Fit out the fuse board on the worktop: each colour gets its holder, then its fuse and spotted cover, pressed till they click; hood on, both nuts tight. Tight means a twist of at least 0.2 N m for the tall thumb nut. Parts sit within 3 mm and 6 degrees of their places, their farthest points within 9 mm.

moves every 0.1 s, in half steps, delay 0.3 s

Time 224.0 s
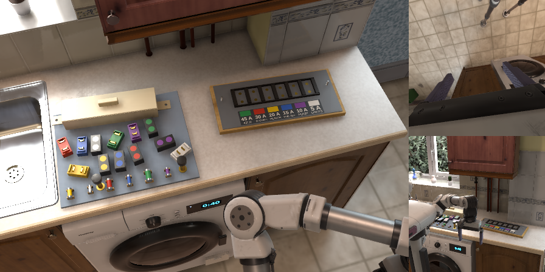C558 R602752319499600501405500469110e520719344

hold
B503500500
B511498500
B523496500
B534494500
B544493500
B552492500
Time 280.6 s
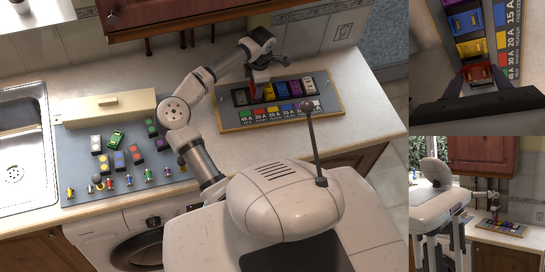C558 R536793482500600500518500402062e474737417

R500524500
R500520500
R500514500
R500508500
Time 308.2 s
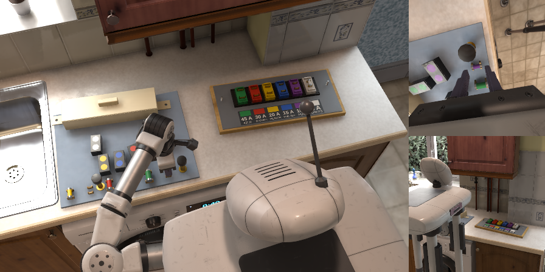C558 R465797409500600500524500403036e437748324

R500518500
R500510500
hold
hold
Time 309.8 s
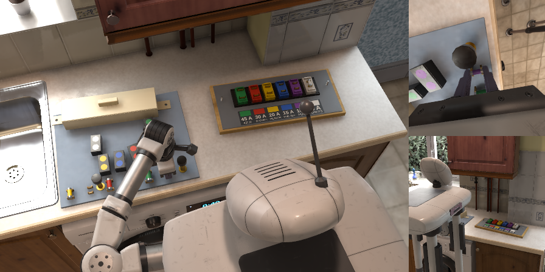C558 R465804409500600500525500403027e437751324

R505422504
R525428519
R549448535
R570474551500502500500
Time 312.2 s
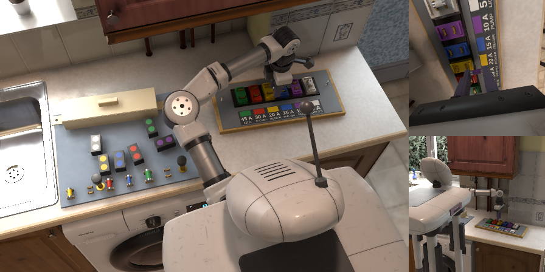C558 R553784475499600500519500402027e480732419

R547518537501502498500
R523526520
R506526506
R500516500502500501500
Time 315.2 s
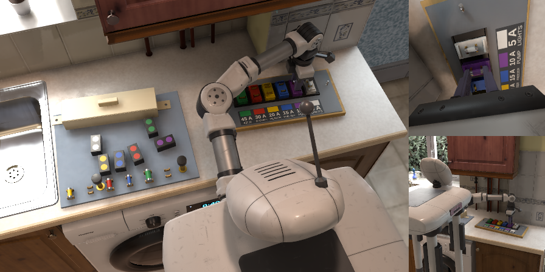C558 R571795488500600501518501402027e502740430

hold
hold
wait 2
R500498500
R500484500
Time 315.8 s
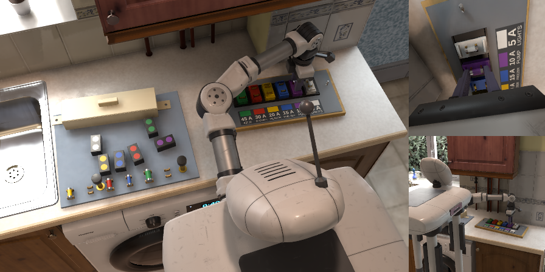C558 R571795488500600501518501402031e502740430

R493468496
R470460482
R442462466500498500511
R421474453
R411488445
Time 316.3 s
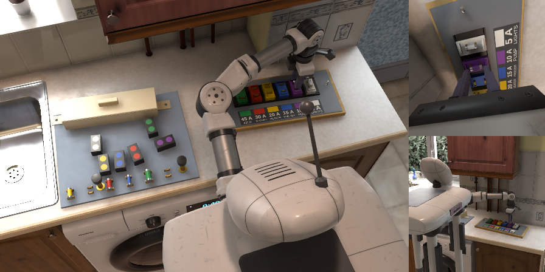C558 R570790488500600501518501402031e502738430

R406496441498498499500
R404500439
R406500439
R406500441500498500500
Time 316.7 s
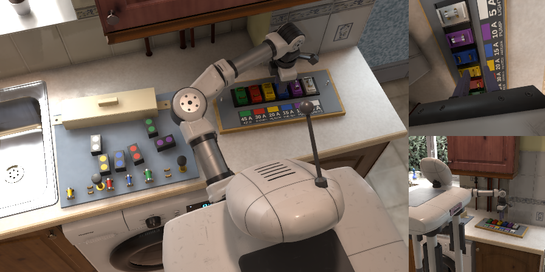C558 R553785477500600501519501402038e485733422

R405500443
R406500441497496501500
R406500441
R406500441498498499500
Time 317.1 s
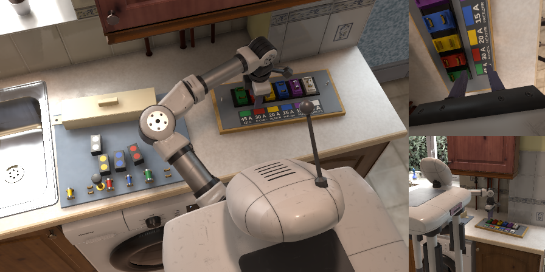C558 R532785464500600501521501402042e465732407

R406500441500498500500
R406502441
R408500442500498500500
R407500444498496499500
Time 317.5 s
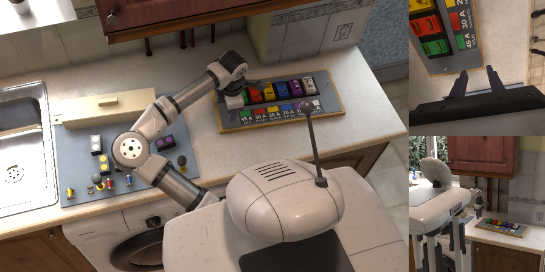C558 R509785449500600501523501403042e447733384

R405500443
R406500441499498502500
R406500441499498502500
R408500442
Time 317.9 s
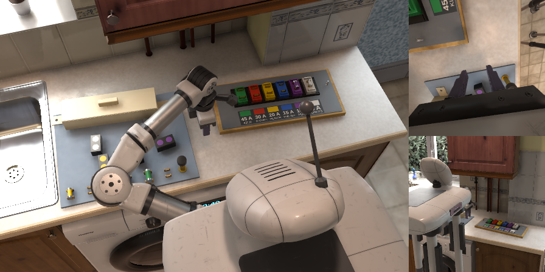C558 R488785436500600500525500403042e438737362

R407500444500496500500
R407500444
R406500441499498502500e512498413
R408502442e520482416
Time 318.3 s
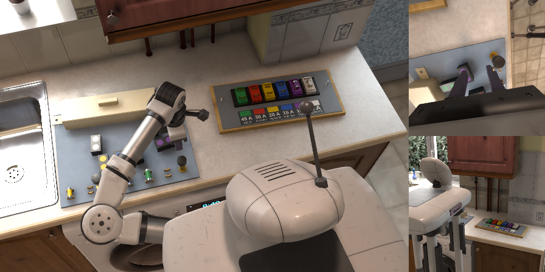C558 R468785423500600500527500404042e436742340

R409506444499498502500e518494426
R414512448
R432528458
R453540472
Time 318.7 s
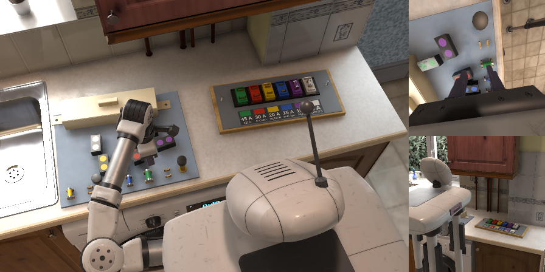C558 R448786410500600500528500404042e439742322

R473538485500498500500
R489530494
R498516499
hold
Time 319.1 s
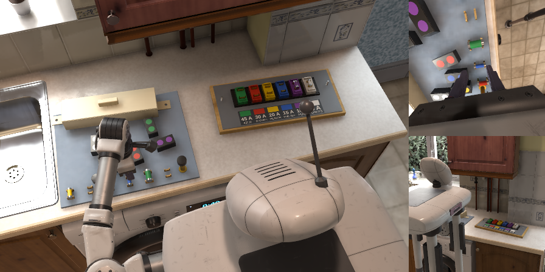C558 R437792403500600500528500404042e440746315

hold
R496510494499504502500
R493524489499508502500
R496532492500508500500
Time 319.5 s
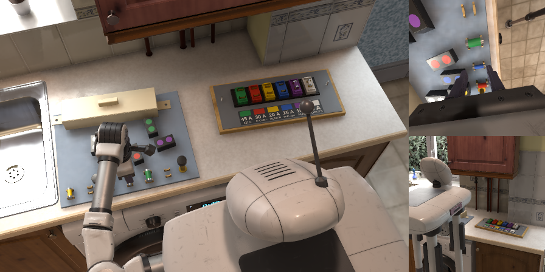C558 R437795403500600500529500404042e440748314

R501534498
R500528500500502500500
R500518500
R500508500
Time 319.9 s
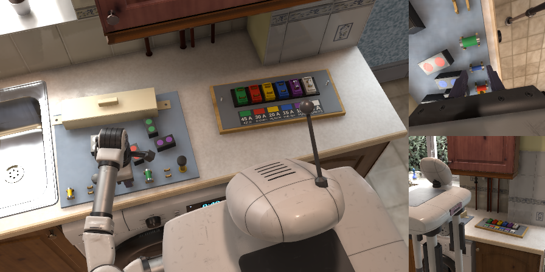C558 R436801402500600500524500403042e440752312

hold
R500500500
R500500500500500500486
hold
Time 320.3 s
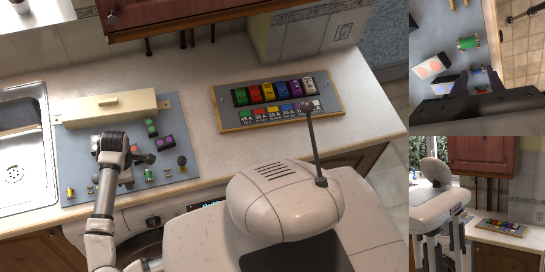C558 R436804402499600500524500403042e440753312

hold
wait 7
R500484500
R502464501
R507442504
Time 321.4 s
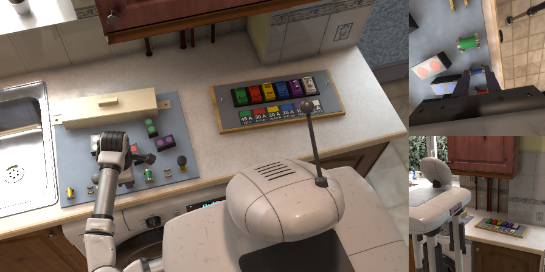C558 R436804402499600500524500403033e440753312

R519426513
R543430529
R566446543
R581470554498502499500
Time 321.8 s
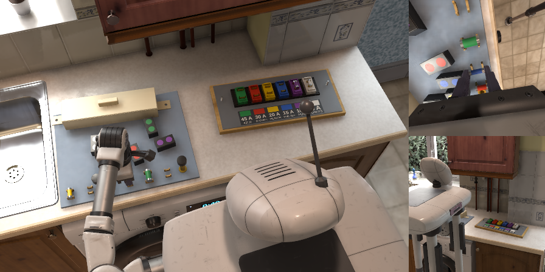C558 R437794402499600500524500403033e440747314

R588490559
R590498559
R590500559501502498500
R590500559
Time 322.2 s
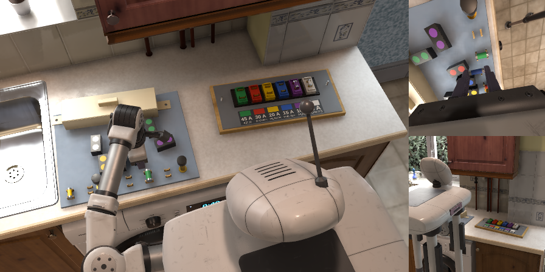C558 R449784411499600499523500403033e439741323

R590500559
R590500559500502500500
R590500559
R590500559
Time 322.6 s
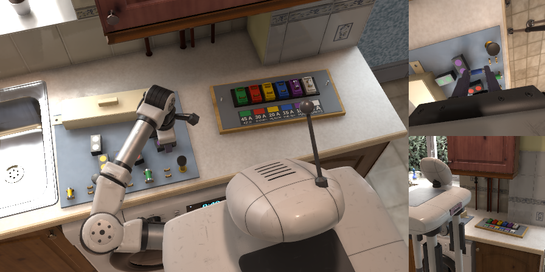C558 R471784426499600499522499403033e438735346

R590500559501502498500
R589500561
R587500561e533514604
R588500559502502501500e537522603
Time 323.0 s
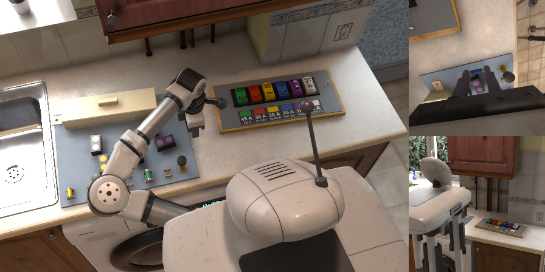C558 R488784438499600499522499402033e440732362

R590502559
R589500561
R589500561501502498500
R590500559
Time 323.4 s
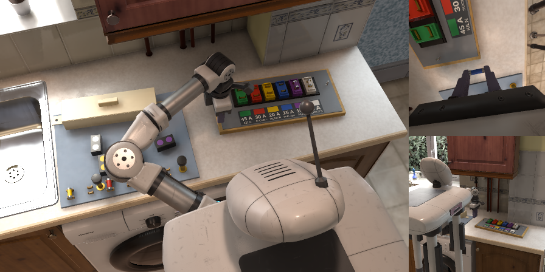C558 R510784453499600499520500402033e451733390

R590500559500502500500
R590500559
R587502561
R585502560
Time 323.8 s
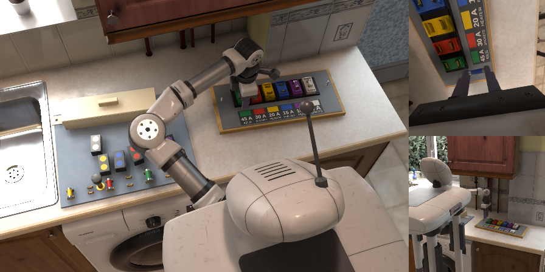C558 R527784464500600499519499402033e462732404

R582504557
R571512547502502501500
R553518537
R532522523
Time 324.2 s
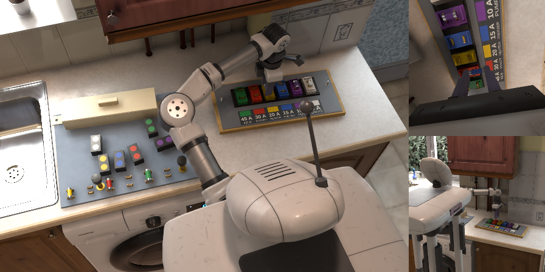C558 R549784479500600499519499402033e484733422

R515522511
R505514504
hold
R500500500
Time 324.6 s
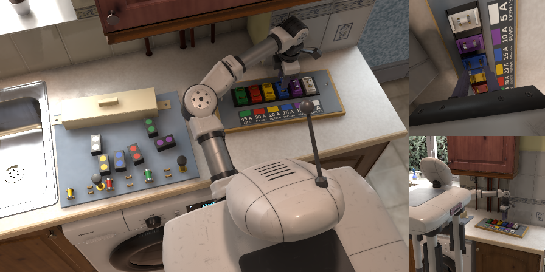C558 R559788486499600499518500402033e493735426

hold
R498502499
R498512499
R498522499
R500524500
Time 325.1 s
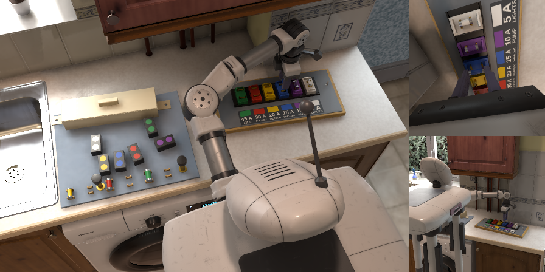C558 R560789486499600500518500402033e493736427

R500520500
hold
R500506500
hold
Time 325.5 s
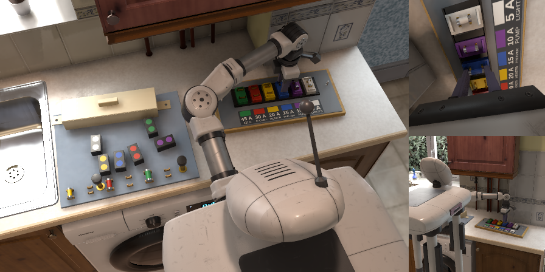C558 R559794486499600500518500402033e492738427

hold
R500512500
R500518500
R500522500
R500526500
R500530500
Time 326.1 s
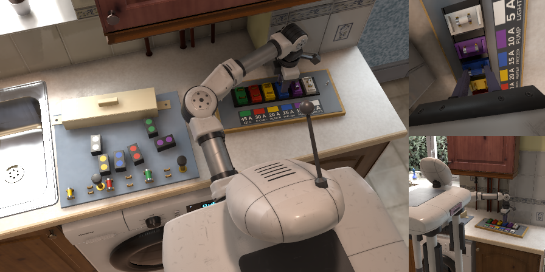C558 R559794486499600500518500402033e492739427

R500534500
hold
R500526500498500499500
R500514500
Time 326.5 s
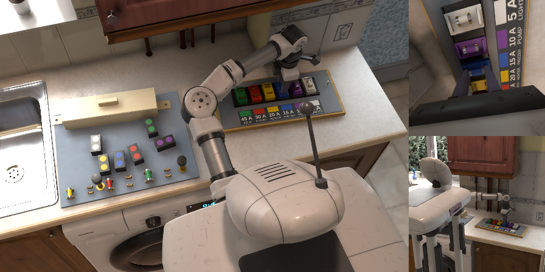C558 R559795486499600500518501402033e492739427

R500500500
R500496500
hold
hold
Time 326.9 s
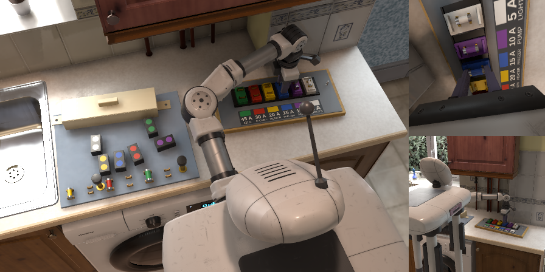C558 R559795486499600500518500402033e492739427

hold
R500500500500500500510
R500500500500500500505
hold
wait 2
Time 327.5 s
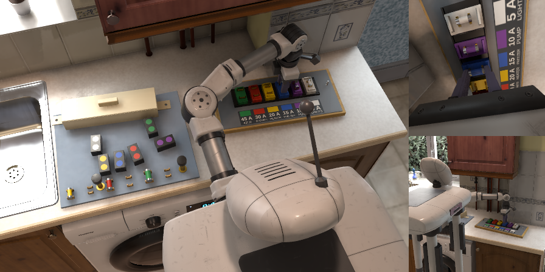C558 R559795486500600500518500402033e492739427

hold
hold
R500488500
R496472499
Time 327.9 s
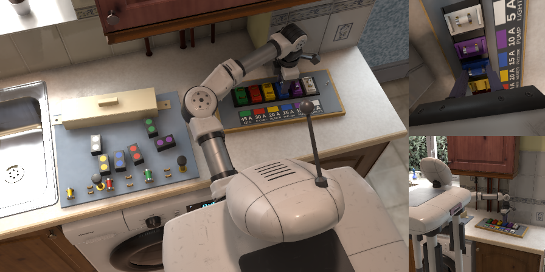C558 R559795486500600500518500402038e492739427

R477462488
R450460473500498500500
R427470459
R413484450
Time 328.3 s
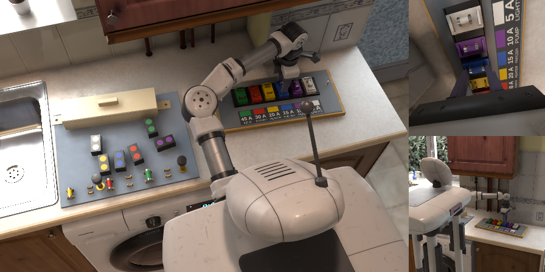C558 R559792486500600500518500402038e492738427

R406496448
R404498447
R404500447
R404500447500498500500
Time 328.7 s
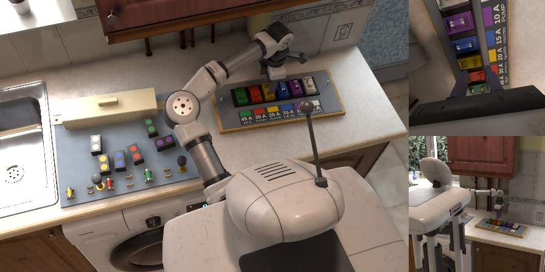C558 R542785477500600500519500402038e473733415

R404500447
R404500445
R406500448
R406500448
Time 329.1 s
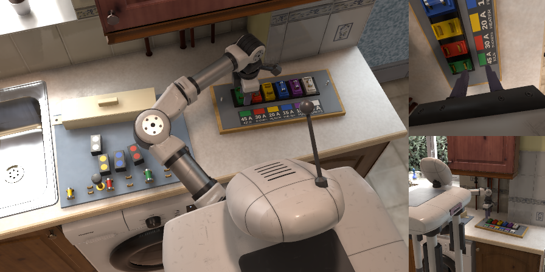C558 R524785466500600500519500402038e460733403

R404500447500498500500
R404500447
R406500448
R406500448
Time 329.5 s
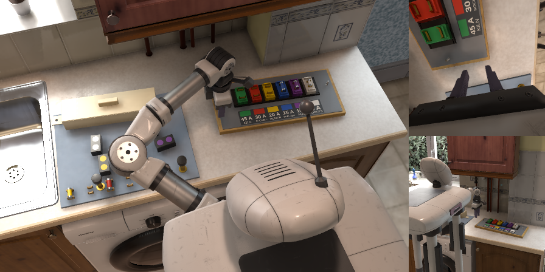C558 R501785453500600500520500402038e444735379

R404500447
R404500447499498502500
R405500450
R405500450
